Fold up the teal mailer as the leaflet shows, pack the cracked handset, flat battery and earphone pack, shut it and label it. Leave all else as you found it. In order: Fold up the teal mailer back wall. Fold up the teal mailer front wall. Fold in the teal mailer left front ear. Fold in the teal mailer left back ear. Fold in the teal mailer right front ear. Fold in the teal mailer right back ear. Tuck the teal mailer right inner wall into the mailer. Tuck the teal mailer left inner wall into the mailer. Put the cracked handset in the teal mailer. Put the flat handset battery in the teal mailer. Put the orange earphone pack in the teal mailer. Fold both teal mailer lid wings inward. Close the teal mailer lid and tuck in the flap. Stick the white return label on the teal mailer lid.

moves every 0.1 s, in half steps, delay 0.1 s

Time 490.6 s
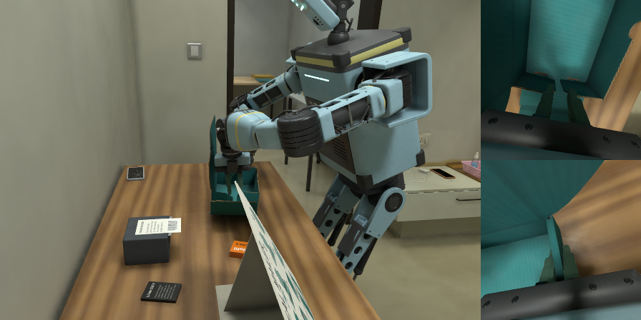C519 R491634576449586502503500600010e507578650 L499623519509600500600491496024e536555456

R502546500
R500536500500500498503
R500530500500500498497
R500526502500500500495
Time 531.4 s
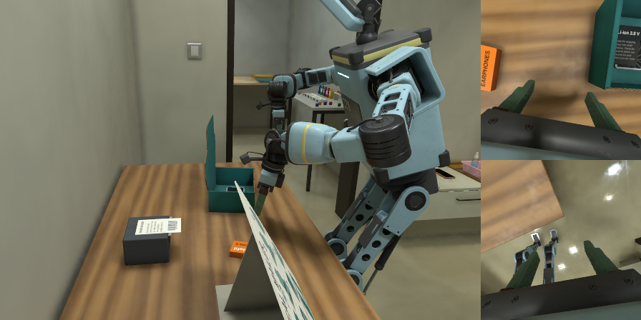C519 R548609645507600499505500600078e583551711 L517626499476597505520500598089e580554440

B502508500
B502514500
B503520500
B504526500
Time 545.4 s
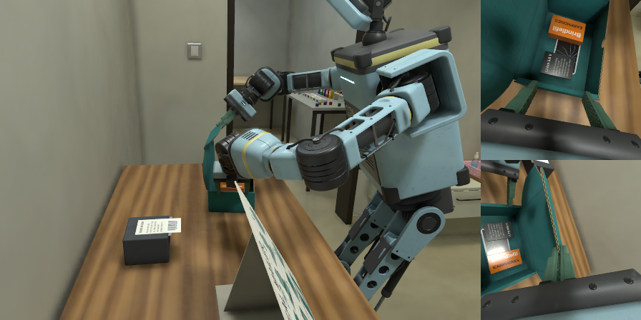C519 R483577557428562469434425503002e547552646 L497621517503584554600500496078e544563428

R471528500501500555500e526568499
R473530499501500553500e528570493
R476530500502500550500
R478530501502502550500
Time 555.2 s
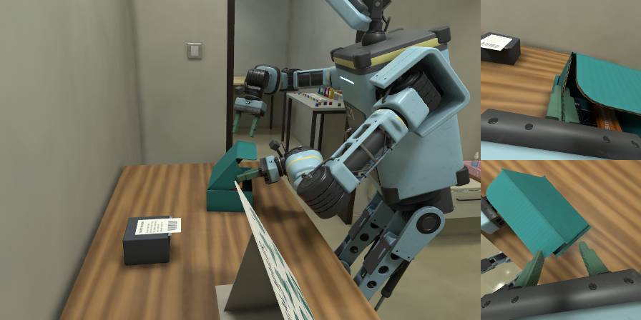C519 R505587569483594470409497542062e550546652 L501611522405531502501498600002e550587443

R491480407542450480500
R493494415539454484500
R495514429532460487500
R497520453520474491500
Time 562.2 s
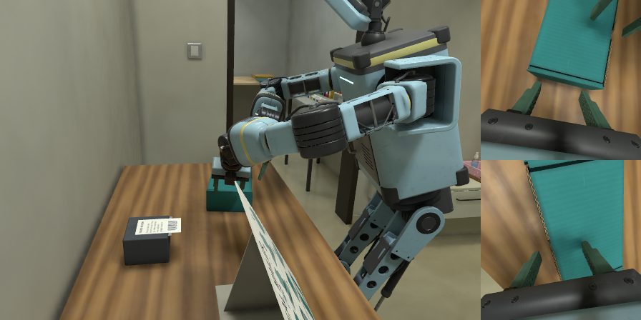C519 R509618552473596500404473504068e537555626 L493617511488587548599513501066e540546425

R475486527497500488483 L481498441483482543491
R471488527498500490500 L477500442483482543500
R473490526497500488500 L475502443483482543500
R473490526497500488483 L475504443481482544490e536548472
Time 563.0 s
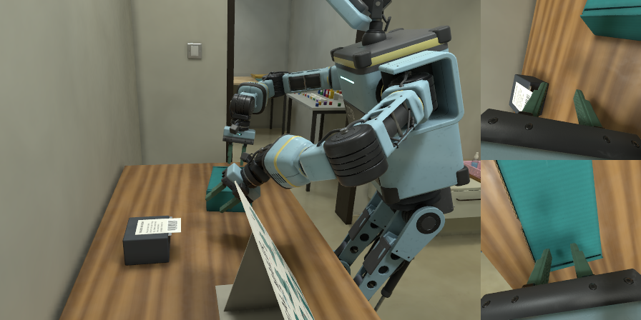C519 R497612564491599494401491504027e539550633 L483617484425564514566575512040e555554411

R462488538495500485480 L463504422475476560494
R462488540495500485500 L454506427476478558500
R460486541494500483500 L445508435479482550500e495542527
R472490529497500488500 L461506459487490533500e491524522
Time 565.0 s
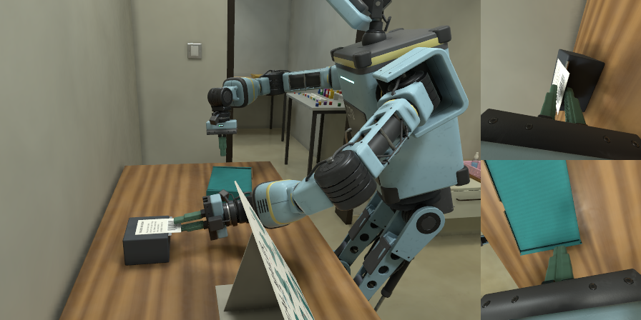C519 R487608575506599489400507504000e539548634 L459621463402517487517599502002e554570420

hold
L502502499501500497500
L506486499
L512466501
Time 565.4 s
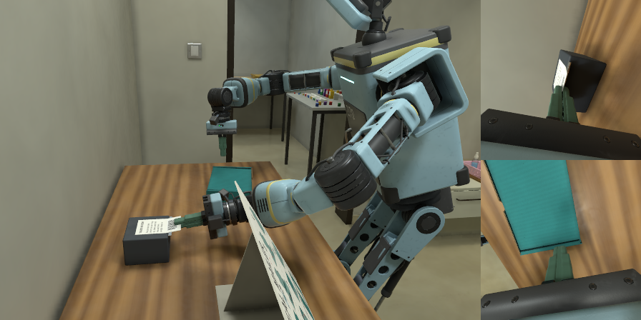C519 R487608575506599489400507504000e539548634 L459619463402517487517599502000e554569419

L524448504e506470475
L528436502
L529432504
L524440504
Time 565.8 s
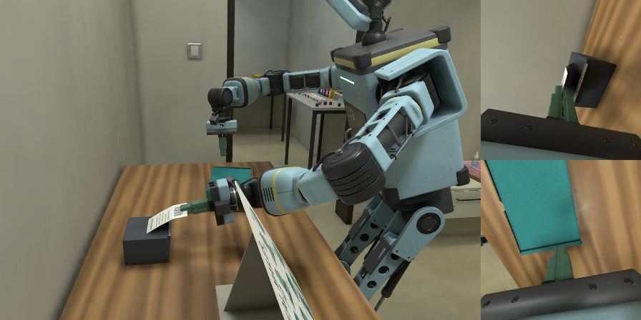C519 R487608575506599489400507504000e539548634 L465606463402517487517598503000e557562413

L514470502
L503492501
hold
hold
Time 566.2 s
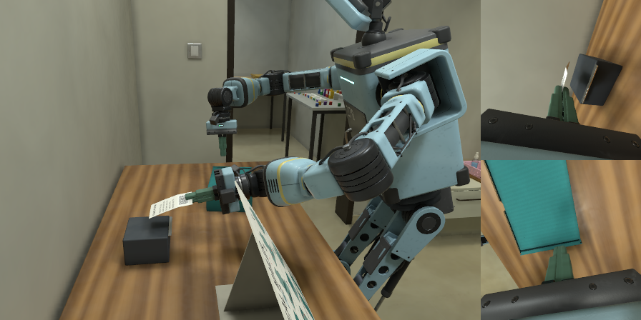C519 R487608575506599489400507504000e539548634 L467603464402518487517598503000e558561411

hold
hold
L500500500
hold
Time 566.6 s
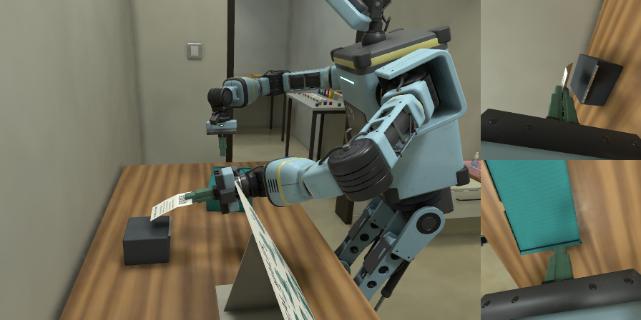C519 R487608575506599489400507504000e539548634 L466602464402517487517598503000e558561411

hold
L520500548500502500500
L542502598499504498500e470524539
L550506620499506498500e460530552
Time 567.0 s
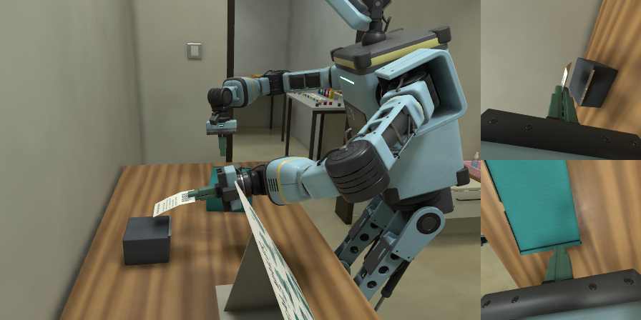C519 R487608575506599489400507504000e539548634 L469603470402518488517598502000e557562412

L549506618499506498500e462534560
L550508616501506497500e465540565
L549502614502506499500e465540572
L550506616500506500500e469540579
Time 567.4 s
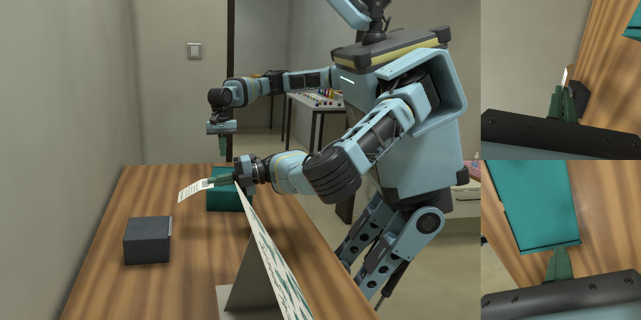C519 R487608575506599489400507504000e539548634 L480604496402519492519598502000e549569425

R498498501 L548504616500508500500e472538586
L548504616499508498500e477538593
L549506614499506498500e484538596
R499500498500498500500 L549504614502506499500e488534601
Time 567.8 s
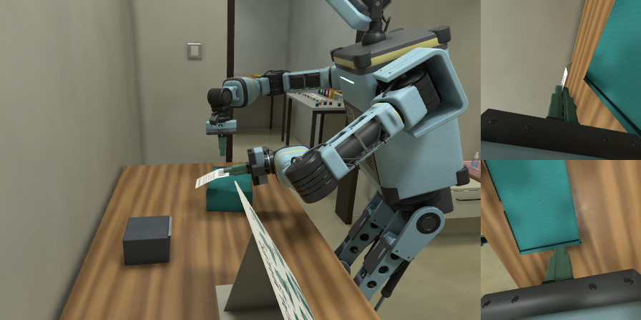C519 R487608575506599489400507504000e539548634 L493604524402520498520598500000e542580449

L549506614501506497500e495528602
L545510605499506498500e501526597
L539512592500506500500e507522585
L528528564
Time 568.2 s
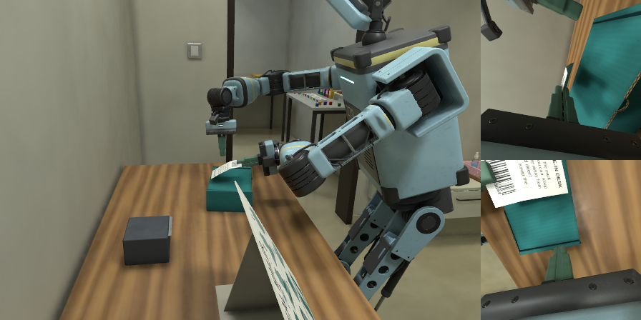C519 R487608575506599489400507504000e539548633 L502606545402520501520598500000e541584466

R500498500502500499500 L515538537
L507546514500502500500
L502548504
L500532500
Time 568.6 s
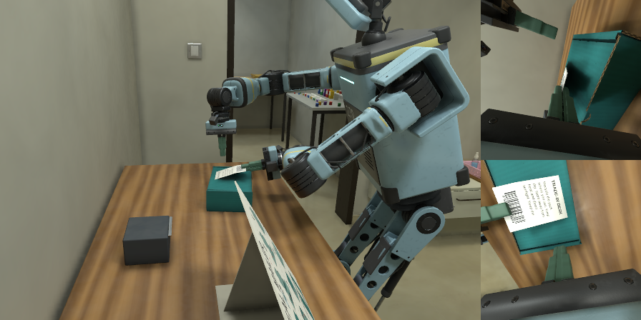C519 R487608575507599490400507504000e538548633 L505616552402520503520598499000e545590475

hold
hold
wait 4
R502500499
hold
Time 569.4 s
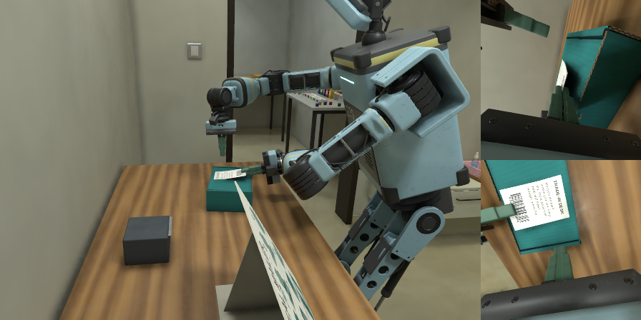C519 R487608575507599490400507504000e538548633 L505617552402521503521598499000e546591475

hold
hold
R497508455507500497500 L501500502
R493518410514498493500e463500398 L504500503
R494534394515498495500e467506383 L505500502
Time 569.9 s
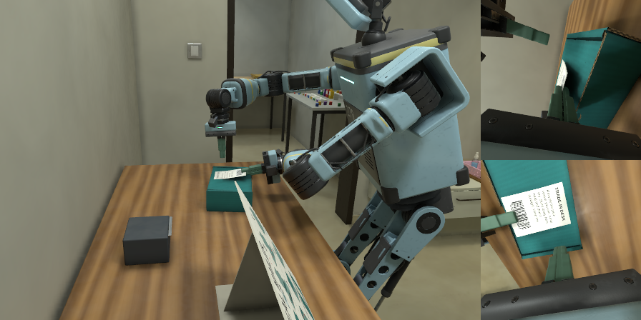C519 R486609568509599493400509504000e537548629 L505617553402520503520598499000e546591475

R496546411510498498500e483518398 L504500503
R498550450
R499544485
R500526500
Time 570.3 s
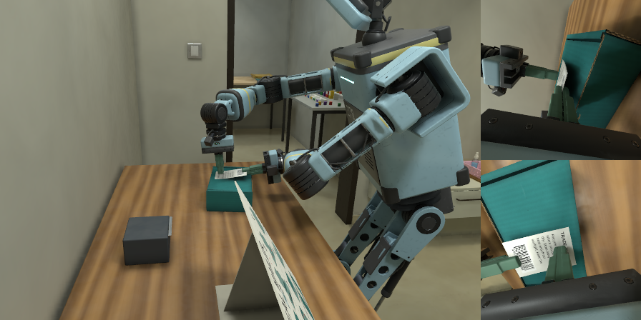C519 R485619553511599499401511503000e532552608 L506617553402520503520598499000e546591476

R499508498
hold
hold
R500508500500500500500 L503494501500500500512
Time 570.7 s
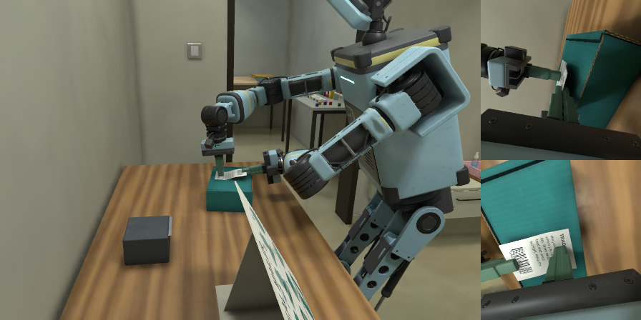C519 R485620553511599499401511503000e532553607 L505617553402521503521598499000e546591476

L506488499
L523488498
L534492497500500496500e500502500
L522482496500500482500
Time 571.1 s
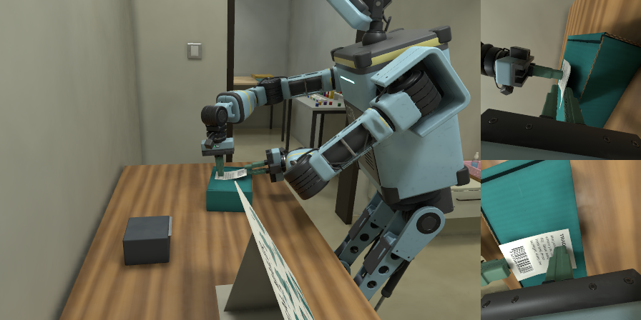C519 R485620553510599500401510503000e532553607 L510615552402522503522598499012e546591476

L493470494499500470500
L455478495500500467500
L431496499500500471500
L421514502498500477500
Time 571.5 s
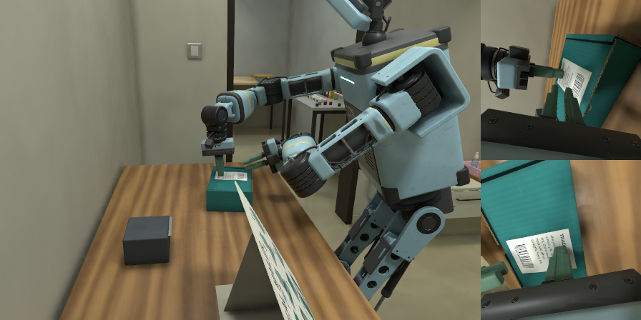C519 R485620553510599500401510503000e532553608 L505611552409541503541591499012e544588474

L428526503499502483500e486482498
L458536500500500491500e495492498
L486538498501500497500
L500524500
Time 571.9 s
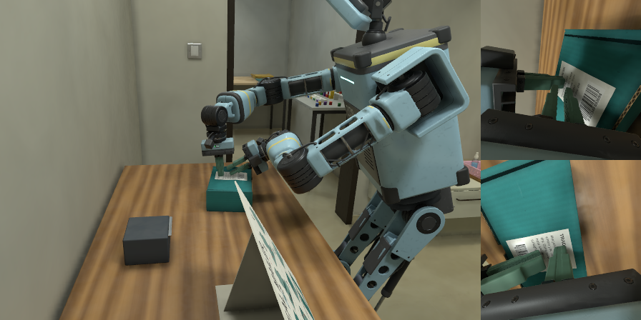C519 R485620553511599500401511503000e532553608 L493617552414550503550586498012e541585473

L500512500
hold
hold
L518508500
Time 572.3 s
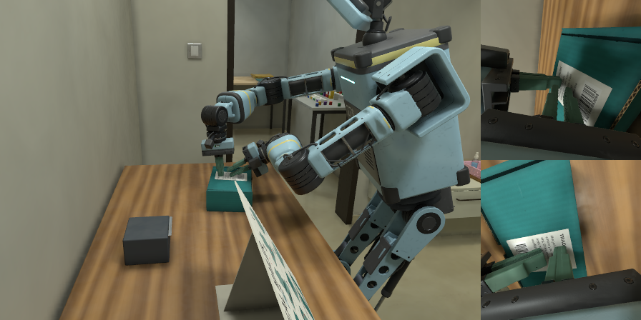C519 R485620553510599500401510503000e532553607 L493618552413549503549587498011e542586473

L535508499
L548508499
L552508498
L552508498
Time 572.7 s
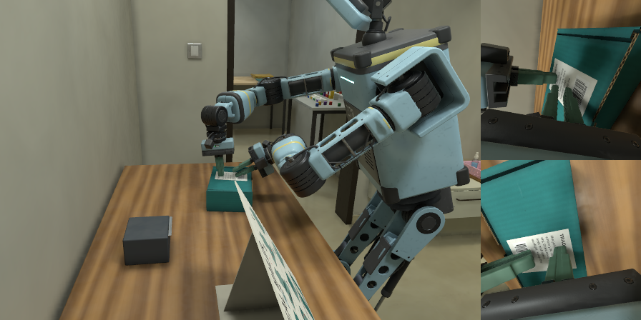C519 R485620553511599500401511503000e532553608 L501618552413549503549587498011e544588473

L548508499
L533508500
hold
hold
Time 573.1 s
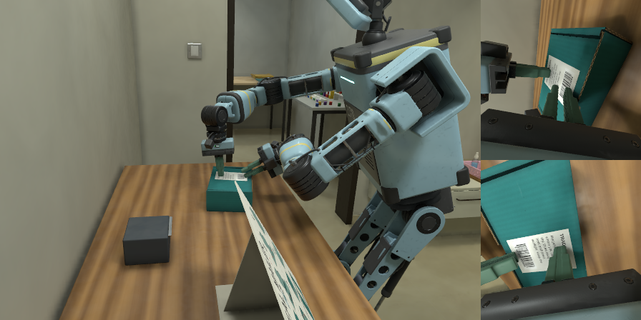C519 R485620553511599500401511503000e532553607 L507618552413549503549587498011e546590473

hold
R503476516501500502510 L509474476500500491507e488486479
R510444535499500503524 L509444449499500485521
R516432557498500505500 L501434422499500483500
R524446575501500506530e519466591 L501452404499500478516
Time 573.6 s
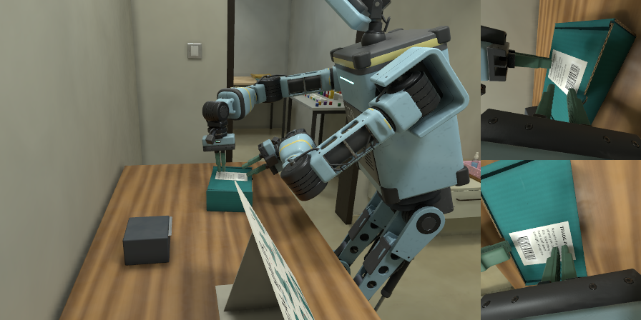C519 R487612558509600499400509503019e533548618 L508611544416555503555584498032e543586464

R527454585502500508500e526468598 L497460391500500476500
R526456587499500507522e535472596 L495464387500500476514
R529460590499500507500e542476593 L496466385498498477500
R526460583501500506500 L499466394499498478500
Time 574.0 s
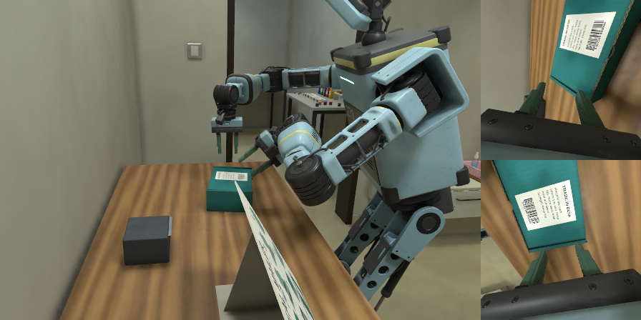C519 R492603574503600500400503503056e538544634 L507603524426567503567574497059e544581446

R518478551 L500480434500500487500
R506492517500500500500 L499494478500500496500
hold
L498502501
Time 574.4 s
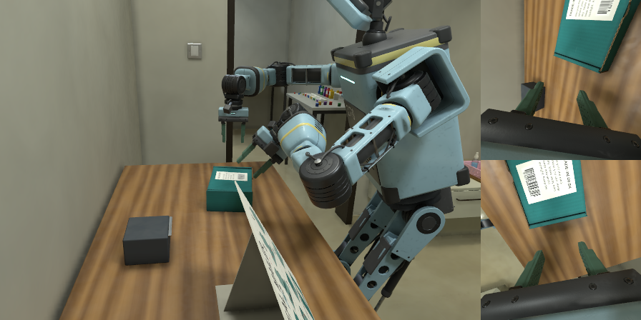C519 R496598586500600499400500503060e544540645 L507598509433574503574567497059e547575432

hold
hold
R500502500
hold
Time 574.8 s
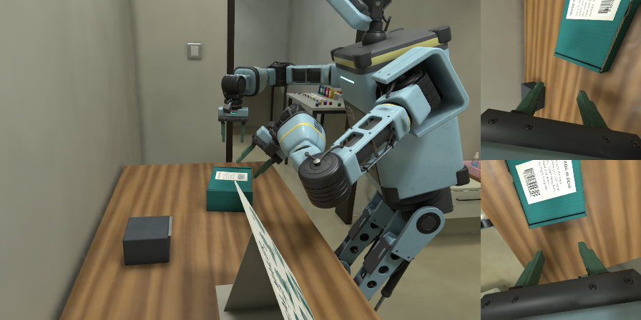C519 R496598586500600499400500503060e544540645 L507598509433574503574567497059e547575432

hold
hold
hold
hold
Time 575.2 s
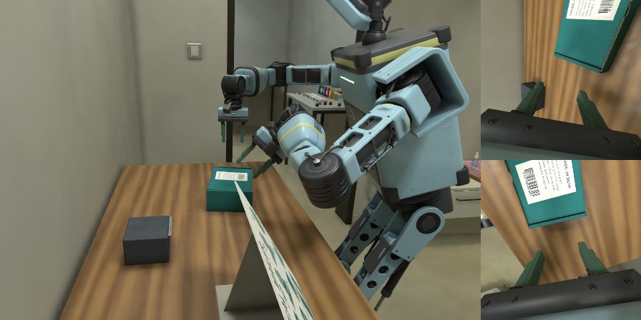C519 R496598586500600499400500503060e544540645 L507599509433574503574567497059e547575432

hold
hold
hold
hold
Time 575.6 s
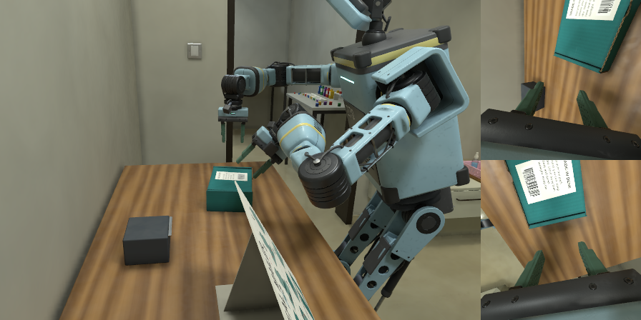C519 R496598586500600499400500503060e544540645 L507599509433574503574567497059e547575432

done
